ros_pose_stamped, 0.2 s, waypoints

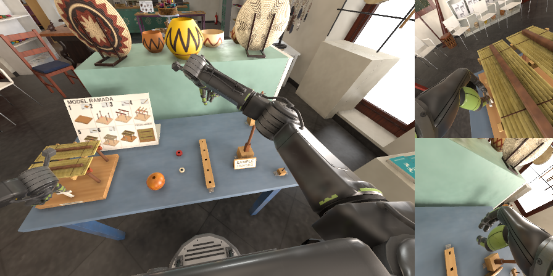R 665 -90 1054, 7 1 -100, 76 -65 5, 16, tips 15 31 124, 24 62 125, 6 62 125, -10 40 66, -21 39 59. L 403 555 860, 28 2 -96, 8 -100 0, 0, tips 15 -37 124, 16 -59 125, 7 -44 70, -9 -40 63, -20 -38 55. Base. Head -8 48. Camera 101 -9 1420, 66 -10 -74, -14 -99 0
right_pose: {position: {x: 0.6647, y: -0.0903, z: 1.0539}, orientation: {x: 0.907, y: 0.419, z: 0.036, w: 0.012}}
right_gripper: {position: 0.0160}
right_thumb: {thumb_x: 0.0151, thumb_y: 0.0311, thumb_z: 0.1241}
right_index: {index_x: 0.0235, index_y: 0.0621, index_z: 0.1252}
right_middle: {middle_x: 0.0060, middle_y: 0.0620, middle_z: 0.1248}
right_ring: {ring_x: -0.0096, ring_y: 0.0402, ring_z: 0.0660}
right_little: {little_x: -0.0212, little_y: 0.0391, little_z: 0.0594}
left_pose: {position: {x: 0.4026, y: 0.5551, z: 0.8601}, orientation: {x: -0.989, y: -0.038, z: -0.140, w: 0.006}}
left_gripper: {position: 0.0000}
left_thumb: {thumb_x: 0.0148, thumb_y: -0.0370, thumb_z: 0.1239}
left_index: {index_x: 0.0158, index_y: -0.0588, index_z: 0.1246}
left_middle: {middle_x: 0.0068, middle_y: -0.0441, middle_z: 0.0703}
left_ring: {ring_x: -0.0095, ring_y: -0.0404, ring_z: 0.0630}
left_little: {little_x: -0.0202, little_y: -0.0379, little_z: 0.0547}
base: {forward: 0.0000, left: 0.0000, turn_left: 0.000}
head: {pan: -0.141, tilt: 0.833}

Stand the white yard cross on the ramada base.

right_pose: {position: {x: 0.6648, y: -0.0900, z: 1.0540}, orientation: {x: 0.907, y: 0.419, z: 0.035, w: 0.012}}
right_gripper: {position: 0.0164}
right_thumb: {thumb_x: 0.0151, thumb_y: 0.0312, thumb_z: 0.1241}
right_index: {index_x: 0.0233, index_y: 0.0629, index_z: 0.1253}
right_middle: {middle_x: 0.0059, middle_y: 0.0620, middle_z: 0.1248}
right_ring: {ring_x: -0.0096, ring_y: 0.0408, ring_z: 0.0658}
right_little: {little_x: -0.0210, little_y: 0.0391, little_z: 0.0593}
left_pose: {position: {x: 0.4025, y: 0.5552, z: 0.8595}, orientation: {x: -0.990, y: -0.039, z: -0.139, w: 0.005}}
left_thumb: {thumb_x: 0.0148, thumb_y: -0.0360, thumb_z: 0.1239}
left_index: {index_x: 0.0158, index_y: -0.0578, index_z: 0.1246}
left_middle: {middle_x: 0.0067, middle_y: -0.0440, middle_z: 0.0701}
left_ring: {ring_x: -0.0096, ring_y: -0.0405, ring_z: 0.0630}
left_little: {little_x: -0.0202, little_y: -0.0378, little_z: 0.0538}
base: {forward: 0.0000, left: 0.0001, turn_left: 0.000}
